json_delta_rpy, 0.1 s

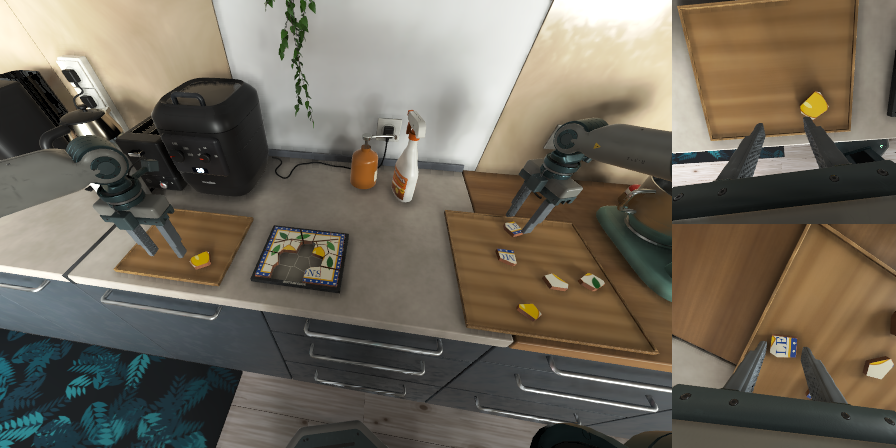R 604 -588 50, 0 1 -100, -100 -10 0, 57. L 578 368 72, 0 0 -100, -18 -98 0, 63. Base. Head -6 46. Camera 136 -9 586, 69 -7 -72, -10 -99 0

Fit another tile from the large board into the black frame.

{"right": {"position": {"x": 0.0, "y": -0.3, "z": -4.6}}}
